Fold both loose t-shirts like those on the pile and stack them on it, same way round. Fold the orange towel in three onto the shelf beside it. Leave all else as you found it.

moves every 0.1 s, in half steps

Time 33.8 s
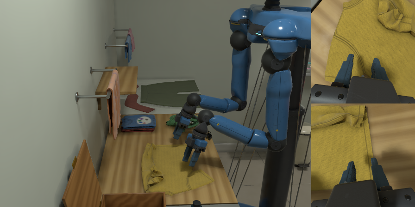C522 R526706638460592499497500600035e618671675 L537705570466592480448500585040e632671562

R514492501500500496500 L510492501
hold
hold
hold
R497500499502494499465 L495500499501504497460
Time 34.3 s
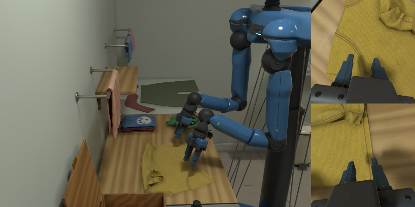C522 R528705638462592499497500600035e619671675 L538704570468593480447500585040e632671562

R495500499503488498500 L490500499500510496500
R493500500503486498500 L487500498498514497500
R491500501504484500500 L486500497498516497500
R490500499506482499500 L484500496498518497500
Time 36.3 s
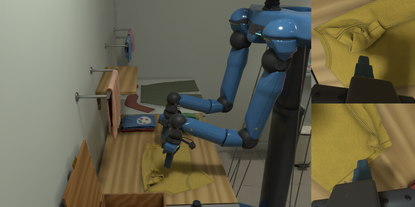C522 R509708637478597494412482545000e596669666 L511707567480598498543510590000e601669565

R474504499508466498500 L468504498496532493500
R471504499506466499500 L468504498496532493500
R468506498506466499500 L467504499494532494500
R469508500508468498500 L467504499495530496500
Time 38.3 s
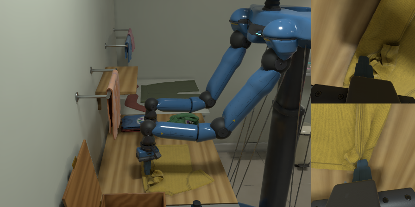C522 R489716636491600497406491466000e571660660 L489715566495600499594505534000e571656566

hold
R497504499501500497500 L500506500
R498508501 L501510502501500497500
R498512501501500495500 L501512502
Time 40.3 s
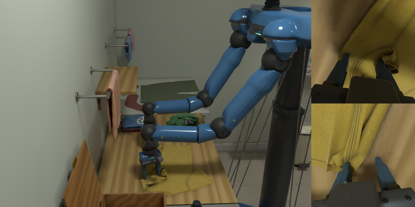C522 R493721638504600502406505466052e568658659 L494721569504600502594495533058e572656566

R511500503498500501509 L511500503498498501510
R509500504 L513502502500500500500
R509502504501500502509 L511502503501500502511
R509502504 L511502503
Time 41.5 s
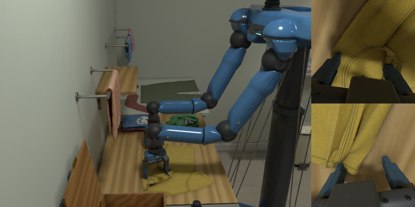C522 R498721640502600501406503466080e574662661 L499721571502600501594498534092e578660567

R500486500 L502484499
R500482500 L500482500
R500482500500500500484 L500484500500500500490
R503488501500506500500 L503488501500498500490
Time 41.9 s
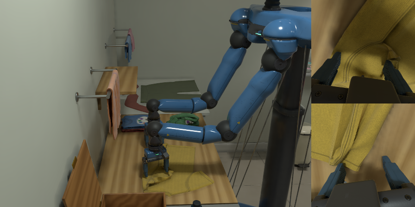C522 R498718640502600501406502466080e574662661 L500718571502600501594498534092e578660567

R505496501501512502468 L510496501500496500463
R508500502501516502500 L514500503500496500500
R508500502499522503460 L516500504500494500460
R508500502498524501464 L519500505498494501460
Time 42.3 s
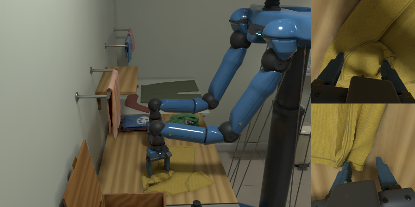C522 R499718640501600501402501478053e576663662 L502718571502600501593498537079e581662567

R511500503498526501463 L519500505499492503460
R511500503499524503500 L518502503501492502460
R508500502501522502475 L515500502500494500460
R507500500500520500500 L515500502498496501464
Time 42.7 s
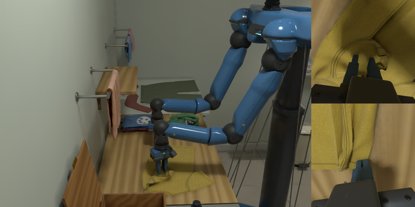C522 R502718641500600500400500498000e578664662 L506718572500600500591499542014e585664567

R505502501500514500500 L511502503498496501500
R504504502500508500500 L505504501
R500506500 L503506501
R500510500 L500510500
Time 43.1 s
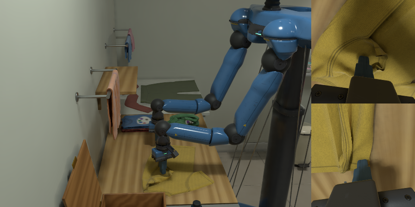C522 R502719641500600500400500504000e579664663 L508719572500600500590500544000e587665567

R500510500 L500512500
R500512500 L500510500
R500512500 L500510500
R500508500 L500510500
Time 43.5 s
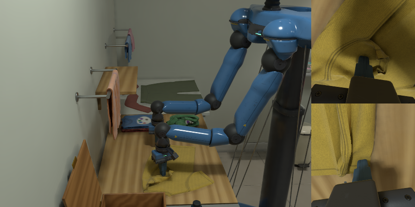C522 R502722641500600500400500504000e579664663 L507721572500600500590500544000e587665567

R500508500500500500514 L501508502502500499514
R504506500499500491510 L504504502505500492509
R509506499500500484519 L508504502508500486517
R512506500500500488500 L509504504504500488500
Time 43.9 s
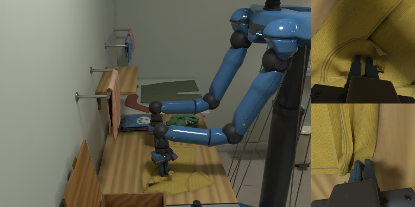C522 R503722641506600500400506504010e577663662 L509722573506600504590493544014e585664567

R512504500500500496519 L508504505501500495513
R514504501 L509504504
R514504501501500497525 L512504504500500500524
R512506500500500500500 L511504503
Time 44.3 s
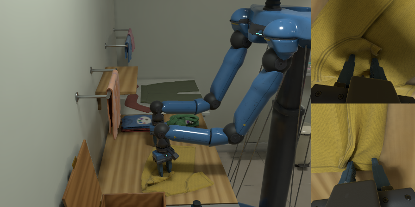C522 R506721641507600500400507504037e578664662 L511721574507600504590493543035e586664567

R510506501501500502510 L508506502500500500509
R512506500501500502500 L509504504500500500500
R512506500501500502509 L510504505498500501509
R514506501 L510506505498500501500
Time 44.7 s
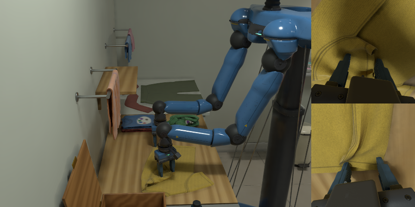C522 R508722641505600500400505504056e581665663 L512721575505600503590494543052e589665567

R512506500500500500510 L509506504500500500509
R513506499500500500500 L510504505500500500500
R512506500500500500509 L510506505500500500509
R513506502500500500500 L509504504500500500500
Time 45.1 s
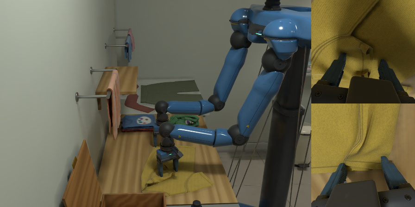C522 R510722641503600500400503504075e584666664 L514721576504600502590496543070e591666567

R512506500 L508504502
L507504503
L505504501
hold
hold
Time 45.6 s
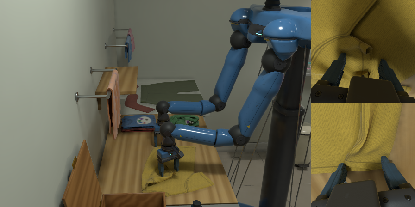C522 R511722641502600499400502504075e586667664 L515721576503600502590496543070e593667567

R505504501
R505494501e500490500 L502494499e500490500
R503478501e500474500 L503476501e500474500
R500462500e499462498 L500460500e500462500
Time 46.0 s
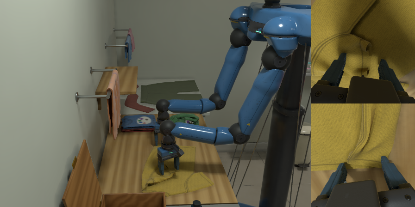C522 R511718641503600500400503504075e586664664 L515718576504600502590496543070e593664567

R500454500e499458498 L500454500e500458500
R502456499e500458500 L502456499e500458500
R502468499e502460499 L502468499e500460500
R501486502e502478499 L500486500e500478500
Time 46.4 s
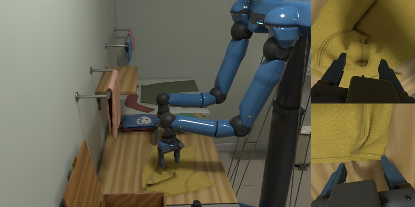C522 R512710641504600500400504504075e586655664 L515710576504600502590495544070e593655567

hold
R500500500
hold
hold
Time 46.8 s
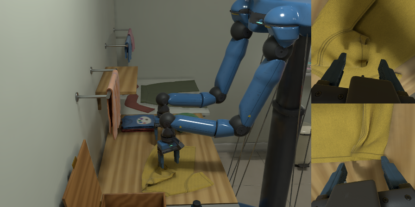C522 R511710641504600500400504504075e586655664 L515710576504600502590495544070e593654567

R520496498501502502465 L520496490498500501472
R538496493 L540496481499500503500
R553496491501504502500 L557496475499500503500
R565494491499506503500 L569496470
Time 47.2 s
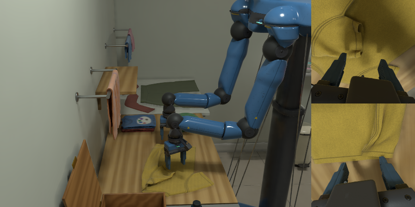C522 R520709639502600500400502506061e593657665 L525709572502600502590497544062e601657566

R574496491499508503500 L576498468499500503500
R575500490501508502500 L583498467498500504500
R575500490501508502500 L584500468
R574502491499506503500 L583502471498500501500
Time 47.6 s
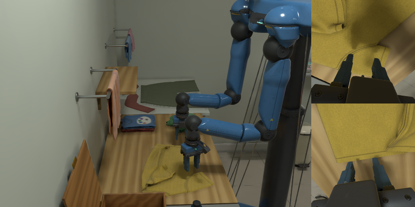C522 R537709637500600501401500512040e607659670 L543709565500600501590500544042e620659565

R567510490498504501500 L579510476498500501500
R559518493 L569520479
R548522494 L555522483
R535522495 L542520489
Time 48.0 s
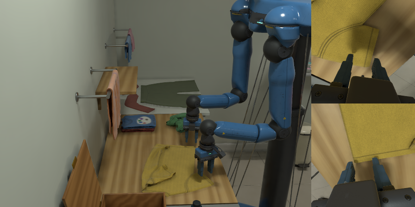C522 R549713636499600500401499514040e618659675 L557713560500600500590500544042e636658566

R520514498 L523514495
hold
L500500500
hold
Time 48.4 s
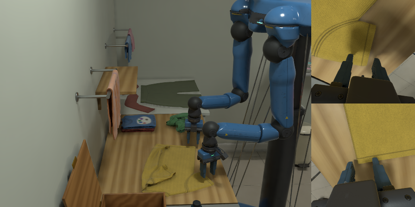C522 R551714635500600500401500514040e620659676 L559714560500600500590500544042e639657566

R500500500500500500503 L500500500
R500504500 L500504500
R500508500501500502500 L500508500
R499512498 L500514500499500503500
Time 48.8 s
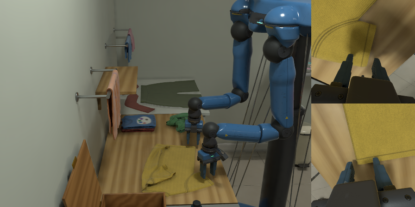C522 R550715635499600500401499514043e620659676 L559715560500600500590500544042e639657566

R501518497501500502496 L499516503
R501520497 L499518503499500503500
R502520499499500503500 L498520501
R499518498500500504500 L501520502498500501500
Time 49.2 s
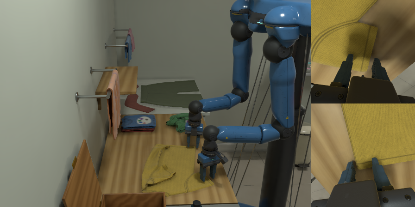C522 R551720635497600501401497514038e620659676 L559720560498600499590502544042e640657566

R499516498 L501516502498500504500
R502514499501500502500 L501514502
R502510499 L500510500
R500506500 L500506500
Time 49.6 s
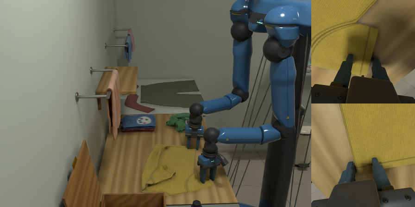C522 R551722635496600501401496514038e620659677 L559723561496600498590504544042e640657566

R500502500498500501495 L500502500500500500494
R497502499 L497500499
R494502501500500500490 L495500499498500501488
R491502501501500502489 L493502497
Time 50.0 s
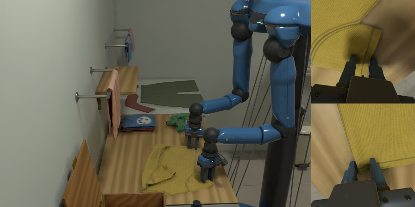C522 R550722635495600501401495514030e620659677 L558722561496600498590505544030e640657566

R494502501501500502490 L493500497501500502492
R496502500 L493500497501500502500
R496502500501500502496 L493502497498500501495
R494502501499500503500 L493500497
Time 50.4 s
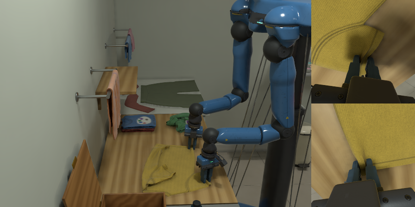C522 R549722635493600502401493514016e620659676 L557723560495600497590506543017e639657566

R494502501499500503495 L493500497499500503493
R492502502500500504500 L493502497499500505500
R494502501500500504497 L493502497499500505497
R494502501 L493500497498500504500
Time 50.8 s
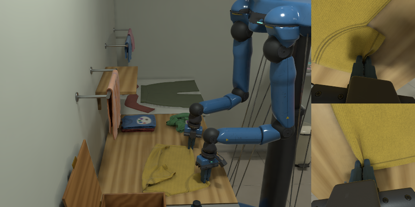C522 R547722635490599501401490514007e620659677 L555722559491600496590509543006e640657566

R494502501501500502500 L493502497498500504495
L495502499
L497500499
R498502501
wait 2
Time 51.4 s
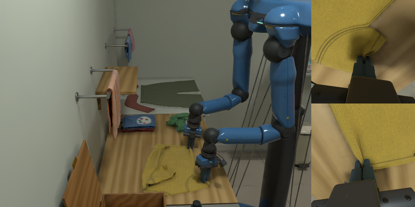C522 R546722635489599502402489514007e620659677 L555722559490599495589511543004e640657566

R497498502 L493494500501504497500
R494496501499500498500 L487486501501506497500
R493494500500500496495 L483482503501508497500
R494494501 L481480504501510497500
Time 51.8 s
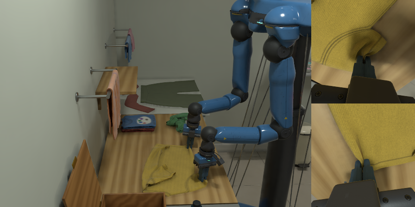C522 R545721635491600502401491514006e619659676 L552720559491600496591509540004e637658566

R494494501501500497500 L480480502502510496500
R493492500500500496500 L479478503502512496500
R491492501 L479478503501512497500
R492492502500500496500 L476476503501512497500
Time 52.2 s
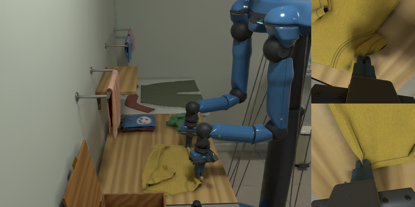C522 R544720635493600501401493514003e617659674 L548716560494600498594507533004e631659565

R492492502499500494500 L476474503501514495500
R489490502 L474472504501514495500
R489490502500500496500 L473472505501516495500
R491490501499500494500 L473472505501516495500
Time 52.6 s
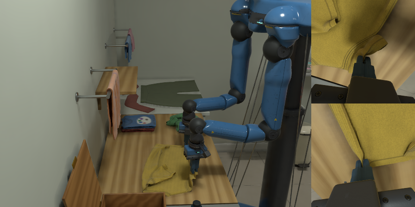C522 R542718636497600501401496514003e614659673 L543710560497600499597503523004e623659565

R489490502499500494500 L471472506501516495500
R489490502499500494500 L470470504500516496500
R489490502499500494500 L468468505500516496500
R488488500499500494500 L468468505501518495500
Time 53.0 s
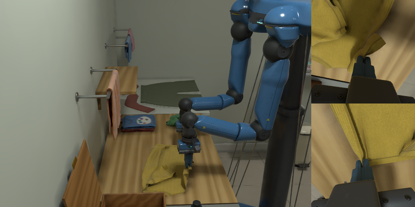C522 R539716636502600499401502514003e610659671 L535703562501600500600499509004e613659564

R489490502500500493500 L468470505501518495500
R488492503500500493500 L468474505501518495500
R487492501499500494500 L468478505500518496500
R489494502499500494500 L468484505499518494500
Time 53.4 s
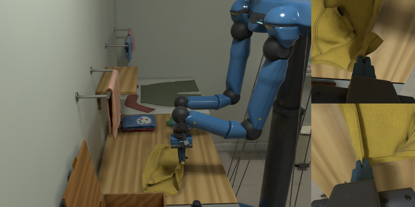C522 R537714636507600499401507514003e606659669 L528697563505600500600495496004e603657564

R491498501500500493500 L468496505499518494500
R492502502 L470508504500518496500
R492504502499500494500 L472516503500518496500
R491506501499500494500 L472522503500518496500
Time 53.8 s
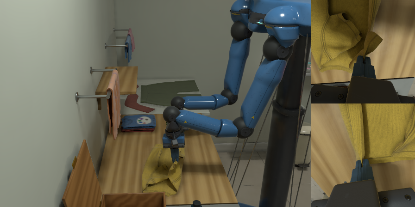C522 R535714637511599499402511514003e602658668 L521698564510600498598490482004e594655565

R493506500499500494500 L472524503500518496500
R494506501499500494500 L473524505500518496500
R494508501499500494500 L471526506498518497500
R494508501499500494500 L473526505497516495500
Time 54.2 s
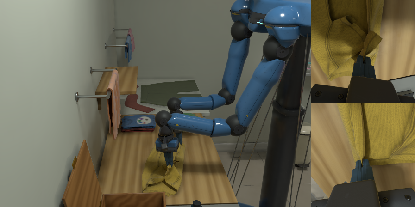C522 R533716637516599498402516513003e598658667 L515704564513599496594486469004e587652565

R494506501501500495500 L474524504497516495500
R491506501500500496500 L474524504498516497500
R493508500499500494500 L477522505499514498500
R496506500499500494500 L479522503498514497500
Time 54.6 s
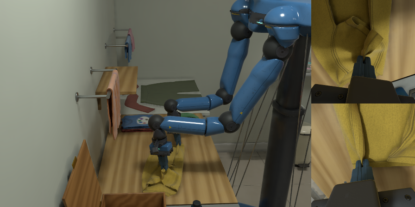C522 R531718637520598497403521513003e595657666 L509709565516598492589482459004e580649566

R494504501500500496500 L478520502498514497500
R495506503500500496500 L479520503498514497500
R496506500500500496500 L481518504499512498500
R496504500500500496500 L480516502499512498500
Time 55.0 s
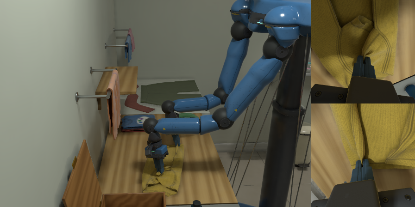C522 R530719637524597497404524513003e592656665 L505714566518598489584479450004e573645568

R496504500 L482516501499510498500
R496504500501500497500 L485516502499510498500
R496504500500500496500 L486514504499510498500
L488510503499508498500
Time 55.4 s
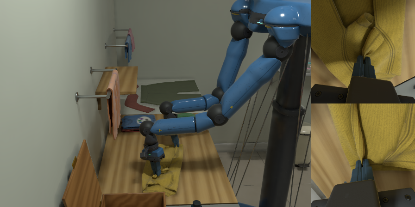C522 R529720638526596497405527513003e589656664 L501718566519597487580477444004e567641569

R498500501 L492506502
L498502501500502500500
hold
hold
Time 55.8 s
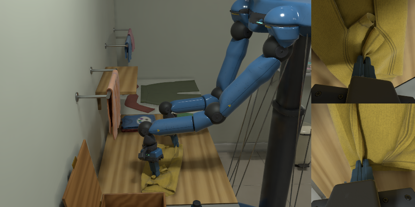C522 R529720638527596497405527513003e589655664 L500719567519597486578476443004e565640569

R497502499502500511514 L497502502505500509514
R494502501503500524500 L493502504513500518513
R492500502504500530500 L493502504516500523500
R491500501505500532514 L494502506517500525521
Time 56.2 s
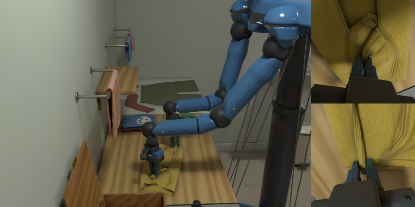C522 R527721638512599499402512513017e595657666 L499719567509599494580489442016e572645567

R491500501504500530500 L494502506516500523500
R493500500503500528500 L493502504514500520500
R496500500501500518500 L495502503510500513500
R497500502 L497500502
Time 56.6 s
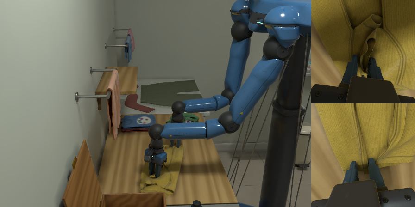C522 R526721638493600501401493514025e604659668 L498719568494600504581507441025e580649565

R489500502 L491500505
R483500503 L486500511
R479500503 L480500514
R476500503 L479500515
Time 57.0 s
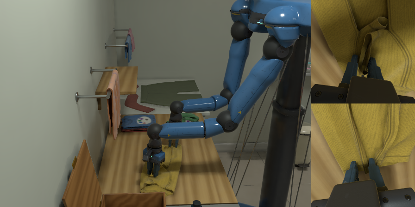C522 R523721638493600501401493514025e601658667 L496720570494600504581507441025e577648566

R474500504 L479500515
R474500504 L480500517
R479500503 L482500516
R480496502 L484496512
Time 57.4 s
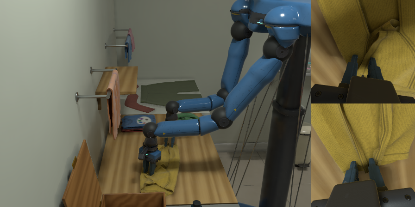C522 R517721639493600501401493514025e596657666 L490720574494600504581507441025e572644567

R483482503 L485482509
R485466502 L485468509
R482458501 L486462511
R485460502 L490464511
